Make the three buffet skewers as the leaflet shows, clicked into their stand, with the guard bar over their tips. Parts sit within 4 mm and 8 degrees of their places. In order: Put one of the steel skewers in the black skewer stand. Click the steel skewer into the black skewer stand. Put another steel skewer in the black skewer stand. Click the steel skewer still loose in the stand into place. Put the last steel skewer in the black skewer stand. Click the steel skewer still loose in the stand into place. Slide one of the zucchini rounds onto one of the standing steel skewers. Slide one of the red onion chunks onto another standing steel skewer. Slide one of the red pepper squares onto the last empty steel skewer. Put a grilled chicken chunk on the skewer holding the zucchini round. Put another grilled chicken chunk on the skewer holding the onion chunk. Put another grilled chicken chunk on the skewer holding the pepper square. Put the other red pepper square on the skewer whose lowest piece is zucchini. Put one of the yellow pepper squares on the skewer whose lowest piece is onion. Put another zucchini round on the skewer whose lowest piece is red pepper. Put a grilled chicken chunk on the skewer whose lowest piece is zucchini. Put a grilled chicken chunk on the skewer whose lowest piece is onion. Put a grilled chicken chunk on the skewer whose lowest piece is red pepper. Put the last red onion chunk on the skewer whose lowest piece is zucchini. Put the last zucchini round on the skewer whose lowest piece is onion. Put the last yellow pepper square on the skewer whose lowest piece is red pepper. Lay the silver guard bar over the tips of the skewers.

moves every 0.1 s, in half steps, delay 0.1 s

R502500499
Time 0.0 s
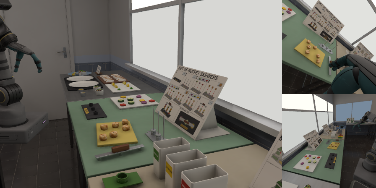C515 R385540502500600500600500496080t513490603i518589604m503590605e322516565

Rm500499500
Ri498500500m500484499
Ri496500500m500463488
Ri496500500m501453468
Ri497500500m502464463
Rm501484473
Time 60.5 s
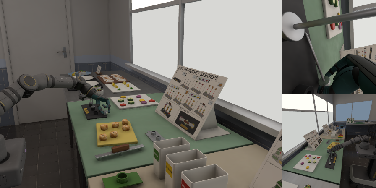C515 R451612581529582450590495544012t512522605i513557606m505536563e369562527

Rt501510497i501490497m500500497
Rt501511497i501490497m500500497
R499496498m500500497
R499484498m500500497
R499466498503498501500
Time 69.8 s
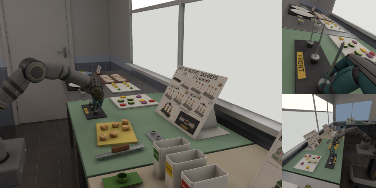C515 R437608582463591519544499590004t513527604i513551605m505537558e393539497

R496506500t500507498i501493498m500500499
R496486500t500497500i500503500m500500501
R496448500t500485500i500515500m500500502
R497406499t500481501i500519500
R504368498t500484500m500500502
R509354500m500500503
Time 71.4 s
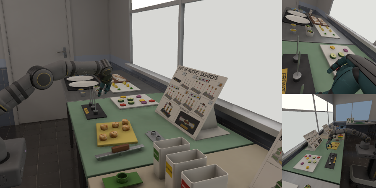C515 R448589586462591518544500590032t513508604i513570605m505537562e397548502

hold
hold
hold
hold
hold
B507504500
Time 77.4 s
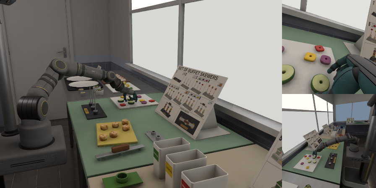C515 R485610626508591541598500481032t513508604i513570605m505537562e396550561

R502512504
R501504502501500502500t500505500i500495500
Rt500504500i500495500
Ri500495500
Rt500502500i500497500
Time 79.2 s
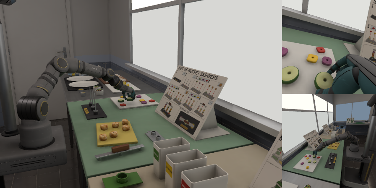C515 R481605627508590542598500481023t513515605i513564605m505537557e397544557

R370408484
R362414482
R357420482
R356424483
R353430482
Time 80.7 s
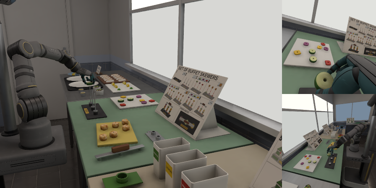C515 R423579621508590542598500480023t513515605i513564605m505537557e367524531

hold
hold
hold
R504498498
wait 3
R504500498
hold
R504502498
R501504497
R501508497
R501512497
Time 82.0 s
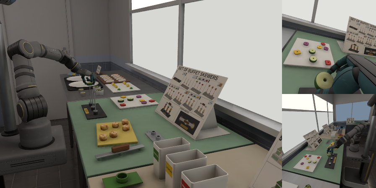C515 R423580621508591542598501481023t513515605i513564605m505537557e367524532

R504516498
R504528498
R504540498
R502566499e494514519
R501590497e493518526
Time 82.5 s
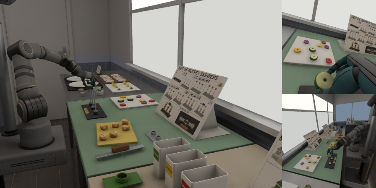C515 R423585621508591542598500481023t513515605i513564605m505537557e367524532

R502608499e497522533
R503612496e493524538
R503594496e493524535
R503570496t499503499
R501542497t500501500i500499500
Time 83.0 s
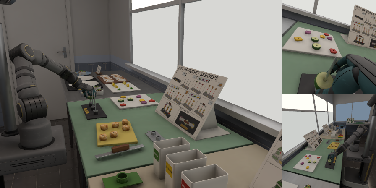C515 R423603621508591542598500480023t513515605i513564605m505537557e365528538

R501522497t500499500i500501500
Ri500502500
Rt500498500i500502500
R502500499t500497500i500503500
Rt500494500i500505500m500500501
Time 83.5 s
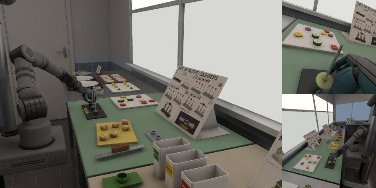C515 R423607621508591542598501481026t513513605i513566605m505537557e364530540

Rt500496500i500504500m500500503
Rm500500504
R502496499t500502500i500499500m500500504
R502484499t500506499i500495500m500500501
R502466499t500502500i500498500m500500501
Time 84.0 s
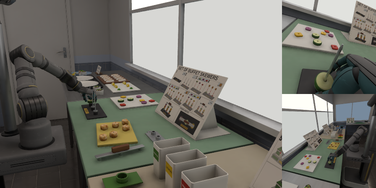C515 R423607621508591542598501481031t512509605i513569605m505537562e364530540

R502430499500498500500
R504398498500494500500
R506372499500490500500
R515360499500488500500
R536374499500486500500
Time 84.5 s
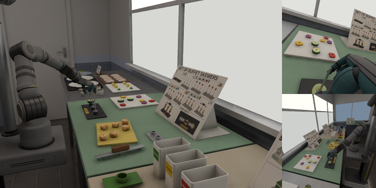C515 R423592621507591542599501484029t512511605i513568605m505537562e368525535

R561396500500486500500
R594438503500486500500
R619478503500486500500
R636512506500484500500
R645534506500484500500
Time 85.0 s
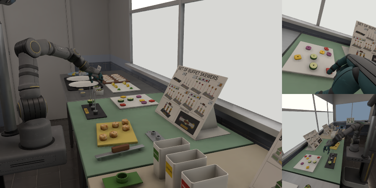C515 R436577622502591542600501493029t512511605i513568605m505537562e376522531

R647544505502484499500
R649550504502484499500
R649552504502484499500
R649552504502484499500
R649552506502484499500
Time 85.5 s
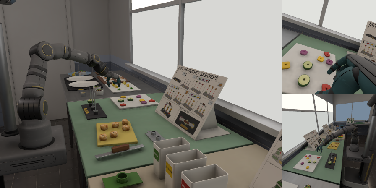C515 R463585623498591541600501503029t512511605i513568605m505537562e387526540

R650554503502484499500
R650554503502484499500
R649556504502484499500
R644558504503484501500
R633560505503486501500
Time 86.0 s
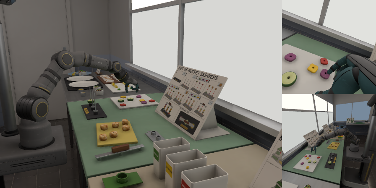C515 R490595625494591541599500513029t512511605i513568605m505537562e408537546

R605558502503490501500
R572550501
R540536499
hold
hold
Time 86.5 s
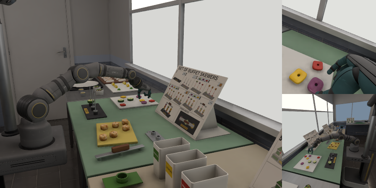C515 R506605625492591541598500519029t512511605i513568605m505537562e425553548

hold
R501500497
hold
R499500498
R499510503
R497520508502498499500
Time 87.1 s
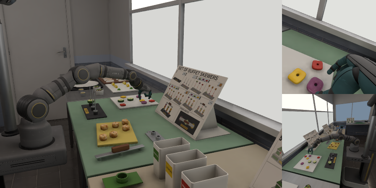C515 R506605625492591541598500519029t512511605i513568605m505537562e426554548

R498530513
R497534515
R496530513
R497526511t500502500i500497500
R499516507t500508500i500495500
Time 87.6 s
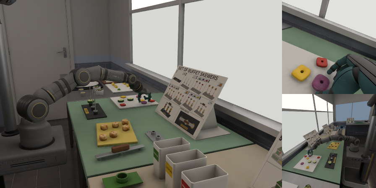C515 R506611628492591542598500520029t512511605i513568605m505537562e426557549

R500510504t500510500
Rt500504500i500495500
Rt500504500i500496500
Rt500502499i500498500
Rt500504499i500497500m500500498
Rt500505499i500496500m500500497
hold
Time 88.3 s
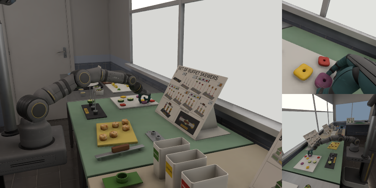C515 R506612629492591542598500520019t513517604i512563605m505537562e426559550

R499500498i501496499m500500497
R498488496
R495470494
R476442483500496500500
R452420469500494500500
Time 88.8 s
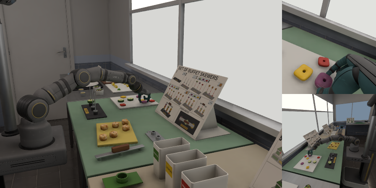C515 R505611628492591542598500520019t513518604i513562605m506537558e426558550

R427408455500492500500
R410406443500490500500
R399410435498490501500
R392414432498490501500
R389418429499490503500
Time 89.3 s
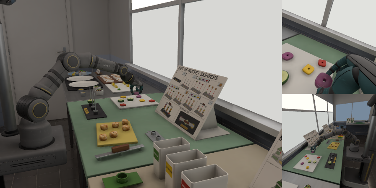C515 R491594620490590541597499525019t513518604i513562605m506537558e416537542

R389422429499488503500
R391426428499488503500
R395430433
R414442443498492501500
R435456457
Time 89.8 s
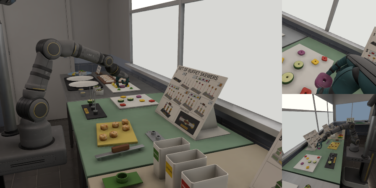C515 R471580608488590541595499531019t513518604i513562605m506537558e401521526

R461474473
hold
hold
R498498496
hold
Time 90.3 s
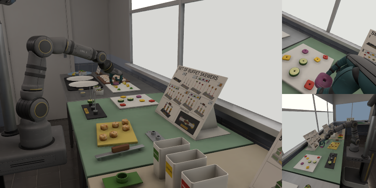C515 R464576603487591540595500532019t513518604i513562605m506537558e395518518

hold
B499500500
B492503500
B478507499
B462511499
B450514499
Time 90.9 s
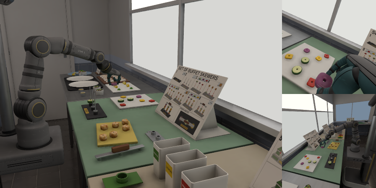C515 R460577603486591540595500532019t513518604i513562605m506537558e391518517

B444516499
B446516499
B454513499
B468509499
B484504500
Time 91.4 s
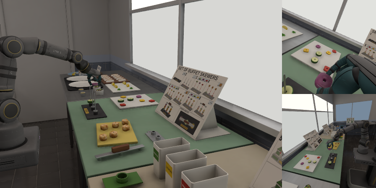C515 R433576601487591540595500532019t513518604i513562605m506537558e365518516

hold
Rt502504500i500496500
hold
hold
hold
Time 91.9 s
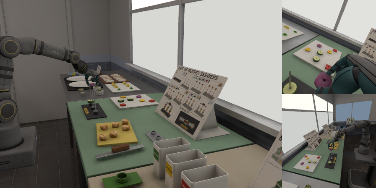C515 R431576601487591540595500532019t514518605i513562605m506537558e361518516

Rt499504499
hold
hold
R499504498
R496510497
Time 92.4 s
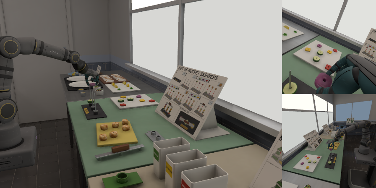C515 R431576601487591540595500532019t513518604i513562605m506537558e361518516

R496518497
R496522497
R496522497
R499518498
R499516498
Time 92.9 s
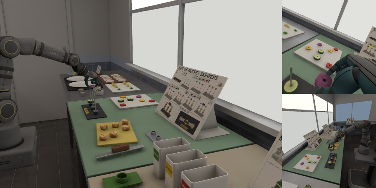C515 R430579601487591540595500532019t513518604i513562605m506537558e361518516

R500518500
R502528499
R502542499
R501566497
R501590497
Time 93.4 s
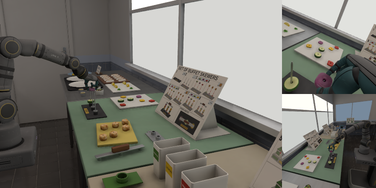C515 R430584601487591540595500532019t513518604i513562605m506537558e361518517

R501608497
R501614497
R501596497
R501570497t500503500i500497500
R501542497t500501500i500499500
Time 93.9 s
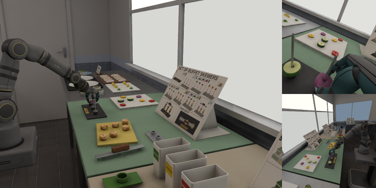C515 R430603601487591540595500532019t513518604i513562605m506537558e366520522

Rt500499500i500501500
R502510499t500499500i500501500
Rt500498500i500502500
Rt500497500i500503500
Rt500494500i500505500m500500501
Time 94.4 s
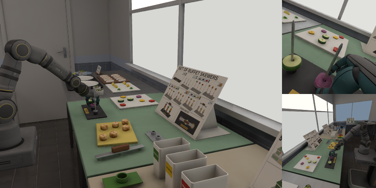C515 R430607601487591540595500532021t513516605i512564606m506537558e368522524

Rm500500503
Ri500502500m500500504
hold
hold
R499498498m500500501
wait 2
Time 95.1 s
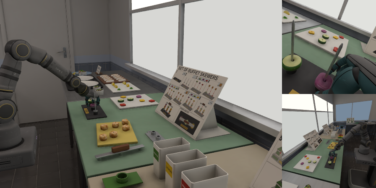C515 R430607601487591540595500532029t513511605i512568606m505537562e368522524

hold
hold
R502482499i500499500
R502462499
R504424498500498500500
R508390498
